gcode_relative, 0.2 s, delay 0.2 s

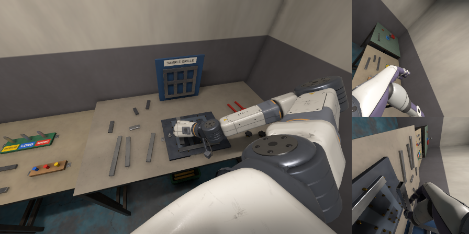R 430 -312 88, 62 -36 -69, 49 87 0, 8, tips 15 31 124, 15 63 125, 7 45 63, -10 43 56, -22 42 51. L 572 183 463, 85 -51 -10, -49 -85 20, 96, tips 15 12 123, 21 -106 124, 4 -106 125, -13 -107 122, -28 -104 102. Base. Head -37 48. Camera 113 -47 643, 54 -40 -74, -60 -80 0

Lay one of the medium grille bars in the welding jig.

T1 G91 G1 X-10.0 Y-28.1 Z0.1 A0.2 B0.4 C1.3 S0.0
T1 M100 (index) 0.0 1.1 0.1
